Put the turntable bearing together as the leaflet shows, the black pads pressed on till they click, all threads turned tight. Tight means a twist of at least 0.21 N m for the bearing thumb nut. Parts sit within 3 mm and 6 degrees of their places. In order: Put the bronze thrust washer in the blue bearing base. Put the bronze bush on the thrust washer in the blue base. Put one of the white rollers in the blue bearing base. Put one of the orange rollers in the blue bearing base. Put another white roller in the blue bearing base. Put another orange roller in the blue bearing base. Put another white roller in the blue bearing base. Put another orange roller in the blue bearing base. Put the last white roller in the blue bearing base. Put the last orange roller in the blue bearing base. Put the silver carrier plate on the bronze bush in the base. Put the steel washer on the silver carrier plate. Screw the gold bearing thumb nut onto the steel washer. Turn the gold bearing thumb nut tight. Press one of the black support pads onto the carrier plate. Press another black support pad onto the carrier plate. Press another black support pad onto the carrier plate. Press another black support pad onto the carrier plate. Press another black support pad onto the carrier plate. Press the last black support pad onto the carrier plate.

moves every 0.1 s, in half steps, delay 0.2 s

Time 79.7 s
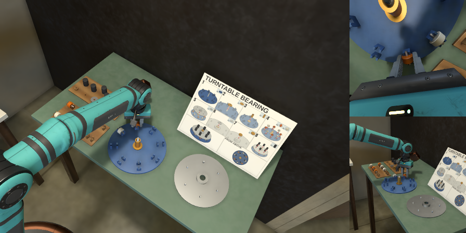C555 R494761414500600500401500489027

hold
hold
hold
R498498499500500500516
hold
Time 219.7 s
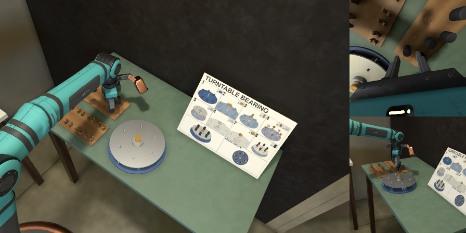C555 R463749435501600500471500596043

hold
R501496496
hold
hold
hold
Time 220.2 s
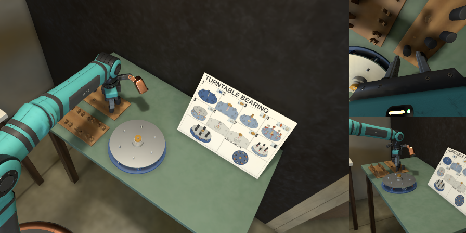C555 R464749434501600500471500596043

hold
hold
hold
R501502498
R501510498
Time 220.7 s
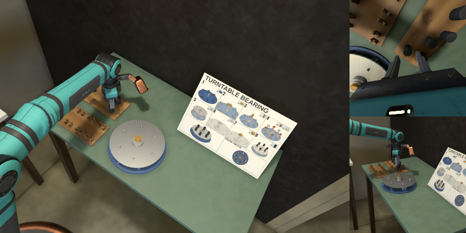C555 R464749434501600500471500596043

R499524498
R499534498
R499536498
R501532498
R501524496
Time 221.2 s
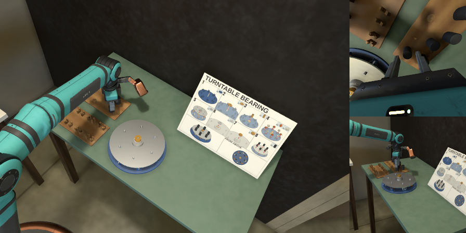C555 R463754434501600500471500596043

R501518498
hold
R499502498
hold
R501498498500500500460
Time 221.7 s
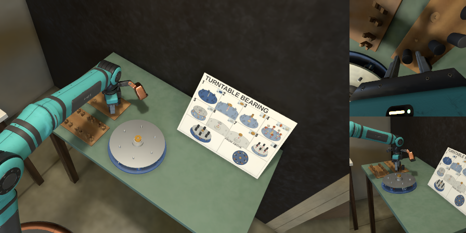C555 R464759434501600500471500596043

R501498498500500500460
R501498498500500500467
hold
hold
hold
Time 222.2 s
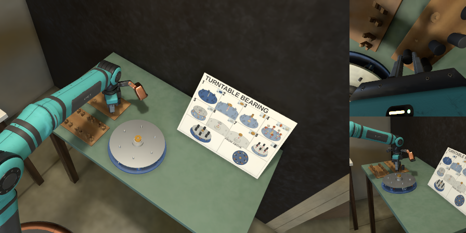C555 R463759434501600500471500596024

hold
hold
R501484498
R501468498
R499440498
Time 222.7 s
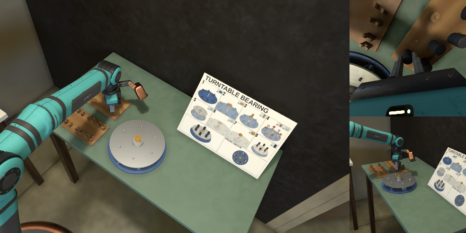C555 R463759434501600500471500596024

R502416494
R510392478
R523386455
R542412419
R556450391
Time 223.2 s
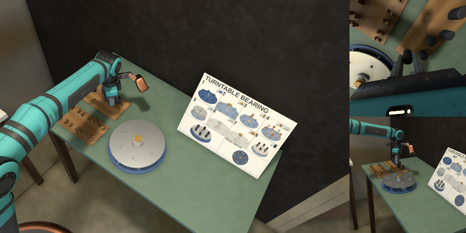C555 R465743432501600500471500596024

R568482374
R568502374500502500500
R555530395
R540554426
R522558460
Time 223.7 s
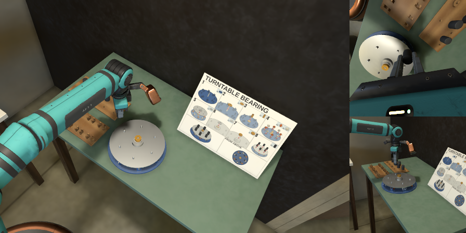C555 R478735408500600501472499596024

R509546484
R502524494
hold
hold
hold
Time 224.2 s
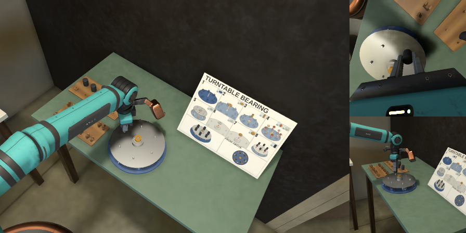C555 R482745401500600500472500596024

hold
hold
R498498499
hold
hold
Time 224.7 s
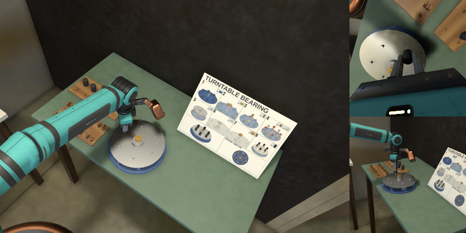C555 R482745401500600500472500596024

R498496499
hold
hold
hold
hold
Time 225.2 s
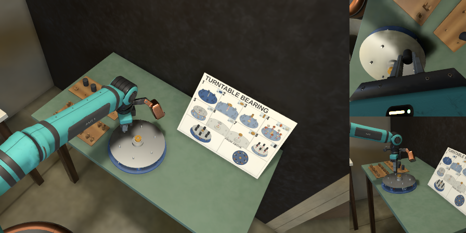C555 R481745401500600500472500596024

hold
hold
hold
hold
R501502498
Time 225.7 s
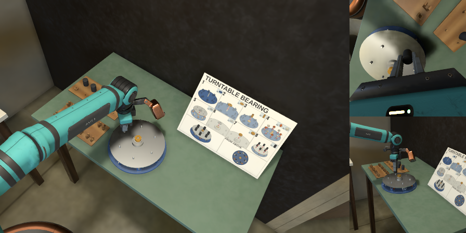C555 R481745401500600500472500596024

R502506501
R502512501
R500516500
R499518498
R499516498
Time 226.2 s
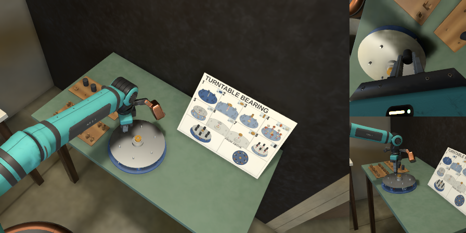C555 R482747401500600500472500596024

R499516498
R501514498
R501514498
R501516498
R500518500
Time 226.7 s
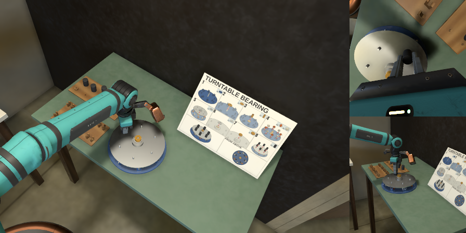C555 R482750401500600501472500596024

hold
R498518499
R499516498
R499510498
R499504498
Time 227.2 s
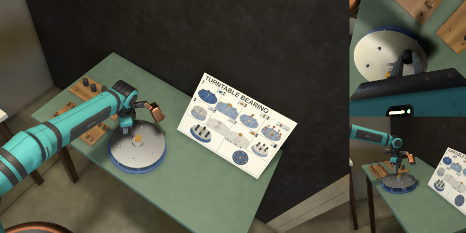C555 R482750401500600501472500596024

R499500498
R499498498
hold
hold
R499498498500500500517
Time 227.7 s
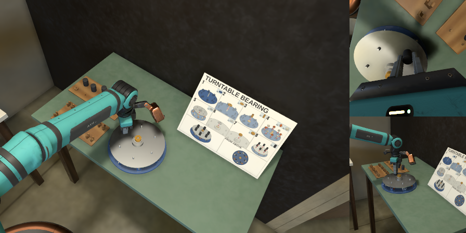C555 R482750401500600501472500596024

hold
hold
R500496500
hold
hold
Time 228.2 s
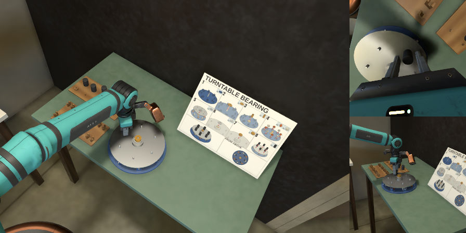C555 R482750401500600501472500596041

hold
R499486498
R498470499
R496442507
R492424521
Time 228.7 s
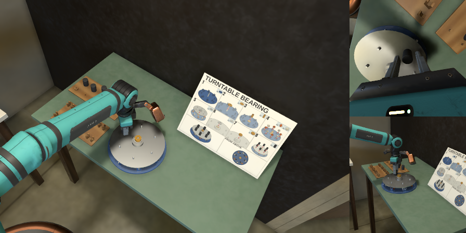C555 R482749401500600500472500596041

R482432561
R471456600
R462484633498498499500
R459500642
R458510644500498500500
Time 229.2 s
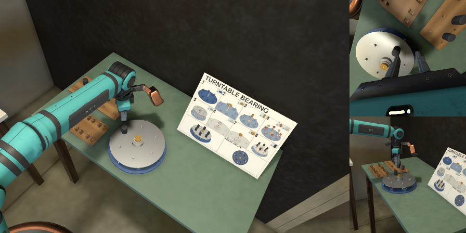C555 R478737414501600500472500596041

R461518636
R468536611
R477554579
R488556542
R493542517
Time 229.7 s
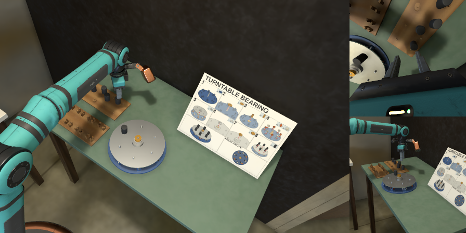C555 R471740442501600499471501596041

R499522502
hold
hold
hold
hold
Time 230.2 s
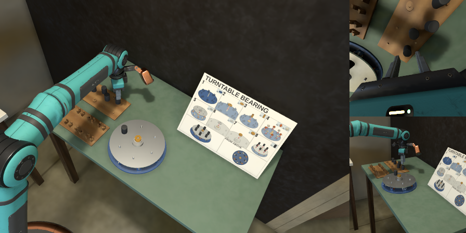C555 R469749448501600500471500596041

hold
hold
R501496496
hold
hold
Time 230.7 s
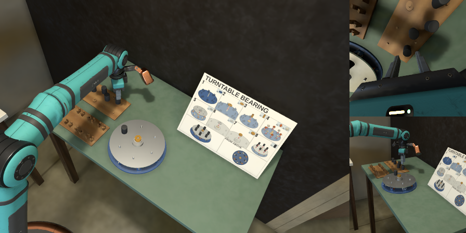C555 R469749448501600500471500596041

hold
hold
hold
hold
R501504498
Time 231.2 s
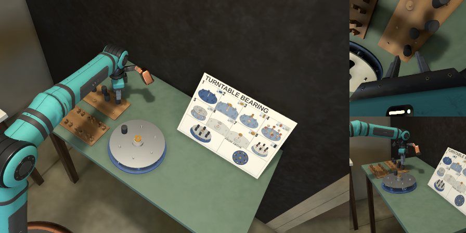C555 R469749448501600500471500596041

R501510496
R501524496
R501532496
R499538498
R499534498
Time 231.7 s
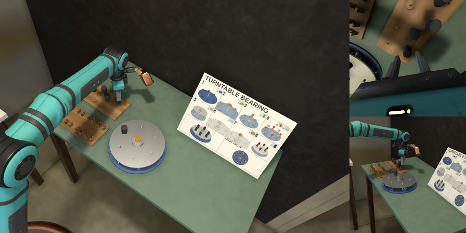C555 R469752447501600500471500596041

R499526498
R501516498
R501508498
hold
hold
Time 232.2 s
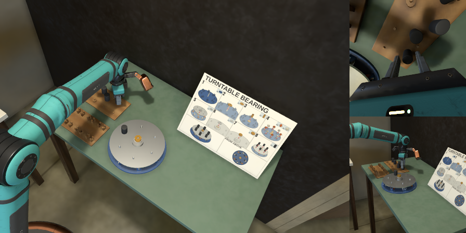C555 R469759447501600500471500596041

R501498498500500500460
hold
hold
hold
hold
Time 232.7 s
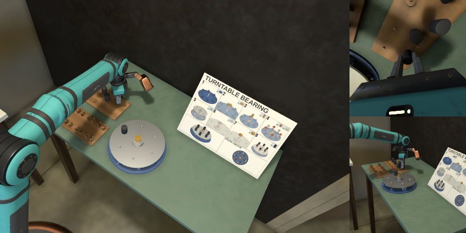C555 R469759447501600500471500596024

hold
R501486498
R501470498
R501442496
R502416494
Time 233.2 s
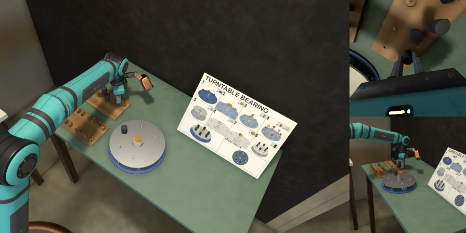C555 R469758448501600500471500596024

R512392481
R528386462499498502500
R551410431
R573448406
R587478388500500500500
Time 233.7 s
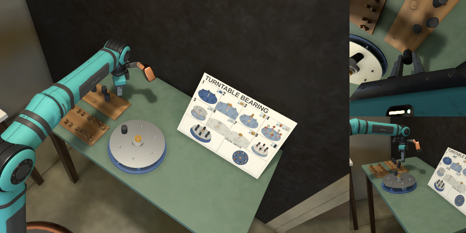C555 R472738443500600500471500596024

R590492382
R590500382
R586510389
R569532412
R547552437
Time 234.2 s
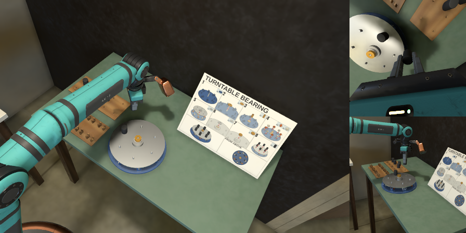C555 R491734419500600500470500595024

R525556465
R510542486501498498500
R501522496
hold
R498500499500500500500
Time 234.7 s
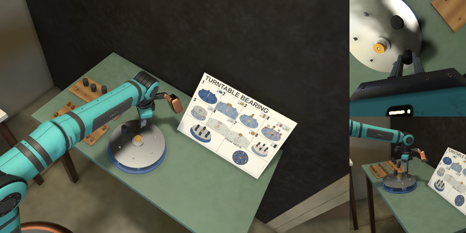C555 R500744408500600500470500595024

hold
hold
hold
hold
R496498499
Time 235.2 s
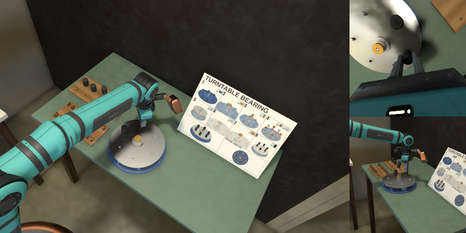C555 R500745408500600500470500595024

hold
hold
hold
hold
hold
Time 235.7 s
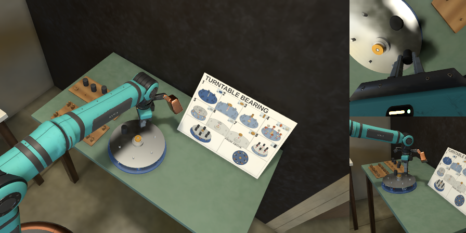C555 R500745408500600500470500595024

hold
hold
hold
R501500498
R501504498
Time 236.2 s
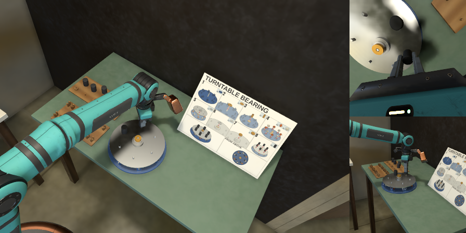C555 R500745408500600500470500595024

R501510498
R499514498
R499514498
R498514499
R498514499
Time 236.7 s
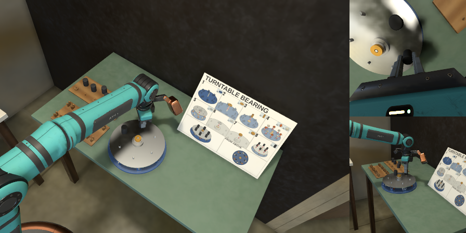C555 R500748408500600500470500595024

R499516498
R499514498
R499514498
R501516498
hold
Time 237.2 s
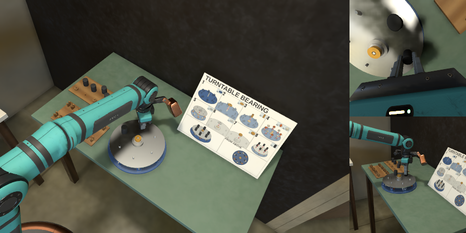C555 R500750408500600501470500595024

R499516498
R499514498
R499510498
R499502498
R499498498
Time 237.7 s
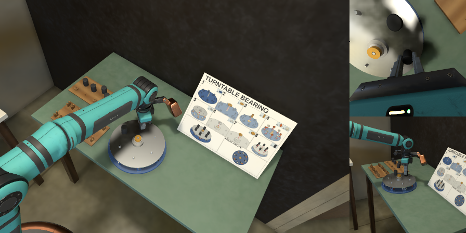C555 R500750408500600501470500595024

R499496498
hold
hold
R499496498500500500517
hold
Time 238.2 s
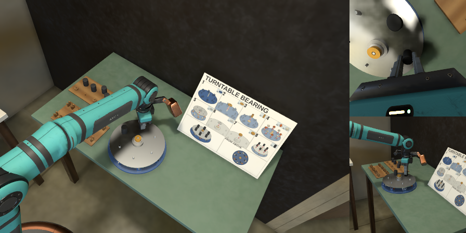C555 R500750408500600500470500595024

hold
hold
hold
hold
R500484500
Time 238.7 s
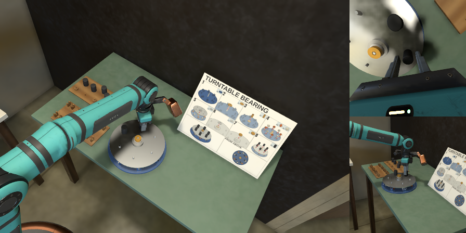C555 R500750408500600500470500595041

R498470499
R493442504500498500500
R482424513500492500500
R454430543500474500500
R425454572500454500500
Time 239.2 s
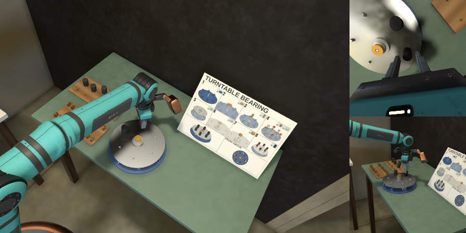C555 R499746408500600500469500595041

R402482595499438502500
R393496603500432500500
R391504604500430500500
R389506603500430500500
R392510602499430502500
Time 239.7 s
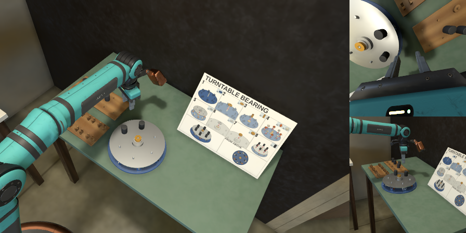C555 R481736427501600500434500575041

R397516597501434502500
R417536580501450502500
R438554557501470502500
R466556530502486501500
R484544512
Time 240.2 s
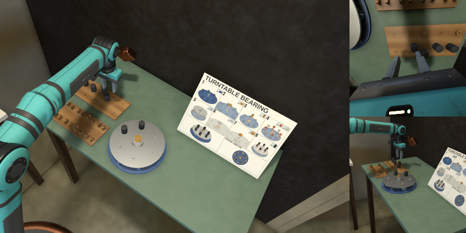C555 R459741448500600499407501536041

R498524501
R501508498
hold
hold
hold
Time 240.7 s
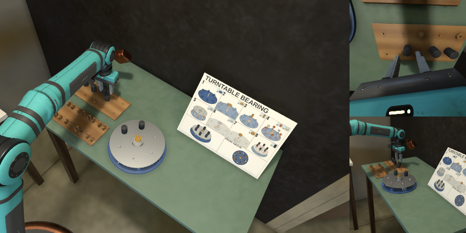C555 R456749451500600500405500532041

hold
hold
R503496497
hold
hold
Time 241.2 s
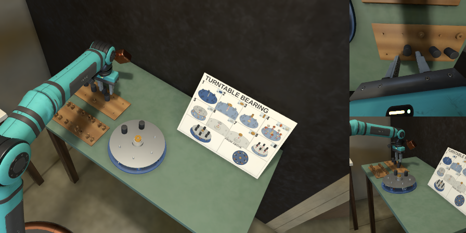C555 R456749451500600500405500532041

hold
hold
hold
hold
R499504498
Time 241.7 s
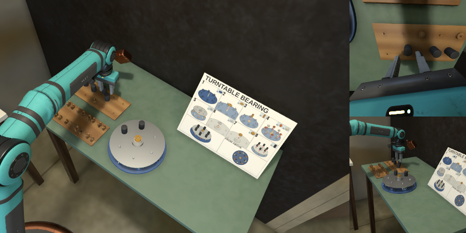C555 R456749451500600500405500532041

R499510496
R497524495
R499534496
R499538498
R501532498
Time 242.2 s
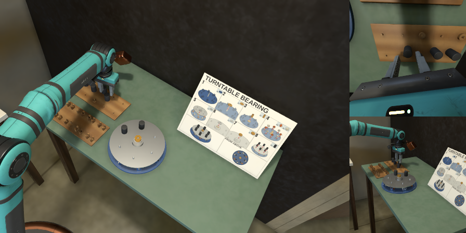C555 R456752451500600500405500532041

R499524496
R501516496
R501508498
hold
hold
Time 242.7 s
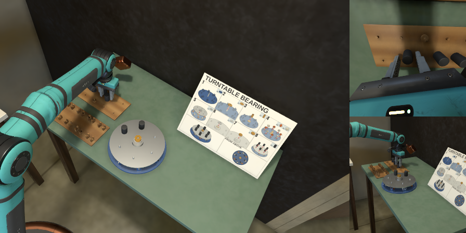C555 R456759451500600500405500532041

R501496498500500500460
hold
hold
hold
hold
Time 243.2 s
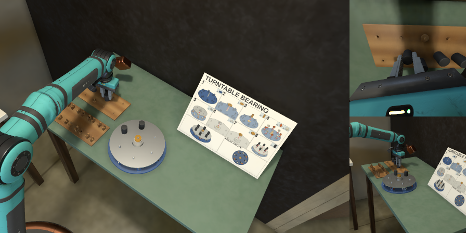C555 R456759451500600500405500532024

hold
R499484498
R499466498
R501432498
R502404492
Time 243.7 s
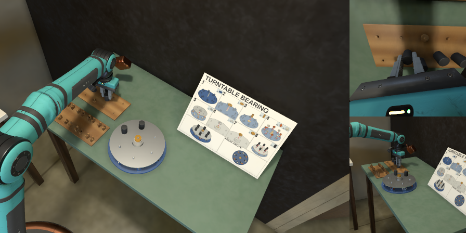C555 R456758451500600500405500532024

R512386466499502502500
R521388435
R534420395500504500500
R542458369500504500500
R549486352
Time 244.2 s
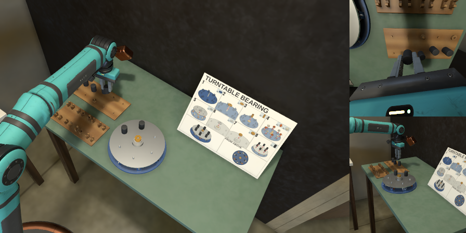C555 R458739446500600500406500533024

R550496348500504500500
R551498346
R551498346
R550500348498502499500
R549506352498504499500
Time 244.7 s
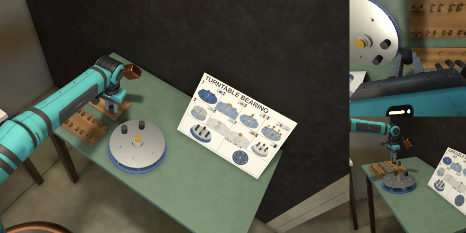C555 R469734411499600501407499536024

R540528376
R530552409
R517558449
R507548477
R500524492
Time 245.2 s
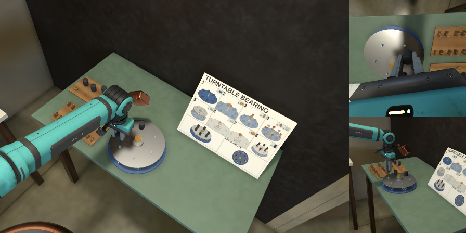C555 R478740383499600501407499538024

R499510498
hold
hold
hold
hold
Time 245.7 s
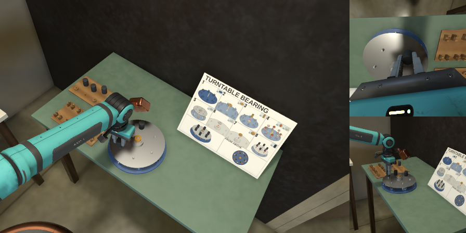C555 R479745382500600500407500537024

hold
R498498499
hold
hold
hold
